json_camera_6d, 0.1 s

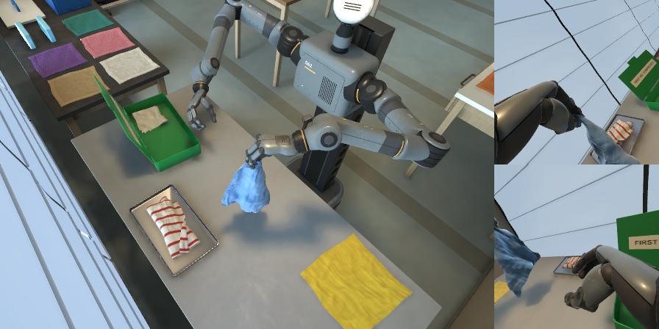R -155 -165 1225, 51 86 8, -72 48 -50, 40, tips 17 19 124, 26 75 124, 6 75 124, -15 75 121. L 16 -19 910, -56 52 65, 82 24 52, 0, tips 12 -43 123, 23 -46 123, 6 -52 126, -13 -48 121. Base. Camera 1106, 3 -60 -80
{"right": {"position": [-0.155, -0.165, 1.225], "rotation": [0.466, -0.193, -0.864, -0.723, 0.479, -0.497], "gripper": 0.040, "thumb": [0.017, 0.019, 0.124], "index": [0.026, 0.075, 0.124], "middle": [0.006, 0.075, 0.124], "ring": [-0.015, 0.075, 0.121]}, "left": {"position": [0.016, -0.019, 0.910], "rotation": [-0.112, -0.819, 0.563, 0.822, 0.241, 0.516], "gripper": 0.000, "thumb": [0.012, -0.043, 0.123], "index": [0.023, -0.046, 0.123], "middle": [0.006, -0.052, 0.126], "ring": [-0.013, -0.048, 0.121]}, "base": [0.000, 0.000, 0.000]}

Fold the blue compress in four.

{"right": {"position": [-0.155, -0.165, 1.225], "rotation": [0.466, -0.193, -0.864, -0.723, 0.479, -0.497], "gripper": 0.040, "thumb": [0.017, 0.018, 0.124], "index": [0.026, 0.075, 0.124], "middle": [0.006, 0.075, 0.124], "ring": [-0.015, 0.076, 0.121]}, "left": {"position": [0.015, -0.041, 0.919], "rotation": [0.010, -0.818, 0.576, 0.822, 0.335, 0.461], "gripper": 0.000, "thumb": [0.023, -0.080, 0.101], "index": [0.022, -0.026, 0.112], "middle": [0.006, -0.036, 0.117], "ring": [-0.013, -0.048, 0.121]}, "base": [0.000, 0.000, 0.000]}
